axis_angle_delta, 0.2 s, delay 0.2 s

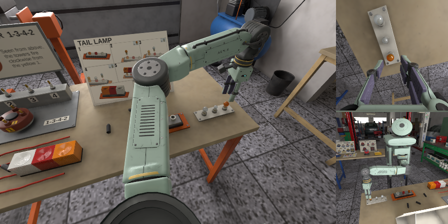R 637 -425 896, 0 0 -100, 97 -24 0, 43. Base. Camera 233 -22 1315, 66 -19 -73, -28 -96 0

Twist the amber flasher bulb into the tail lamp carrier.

position: -0.5 0.3 -1.9; rotation: -0.20 -0.69 0.70 0.7
base: 0.0 0.0 0.0
